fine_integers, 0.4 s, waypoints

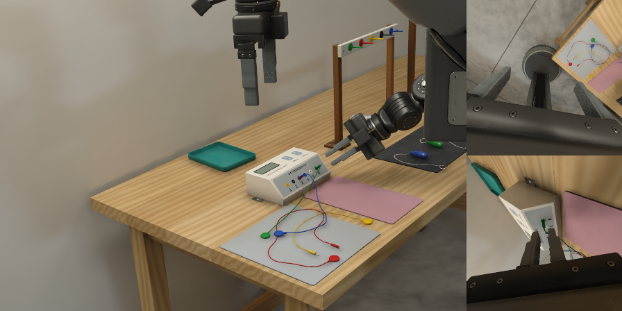R 357 -501 69, 81 15 -56, -58 29 -76, 15. L 382 62 427, 0 0 -100, 0 -100 0, 110. Camera 127 1011 713, 29 -88 -38, -96 -28 -8
35732,-50084,6888,-13912,17329,-5626,1545,38189,6172,42682,-31412,-17,8,11000

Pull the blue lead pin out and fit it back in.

36023,-47134,7840,-13906,17314,-5628,1545,38215,6191,42675,-31414,-33,4,11000
